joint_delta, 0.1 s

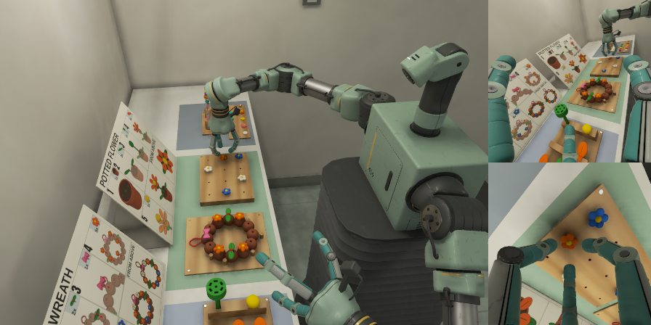R joints 83 58 -77 92 127 -120 -34, 509 -381 70, 0 0 -100, -31 95 0, 39, tips 0 -27 147, 24 13 147, -24 14 147. L joints 12 52 31 124 -86 80 -125, 407 290 294, 52 -85 -7, -82 -52 23, 142, tips 0 82 147, 71 -41 147, -71 -41 147. Torso joints 250. Base. Camera 515 683 871, -6 -77 -63, -100 9 -1

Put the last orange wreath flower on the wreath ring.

R462502512491459532469501t500500500i499500500m500500501 B500500500
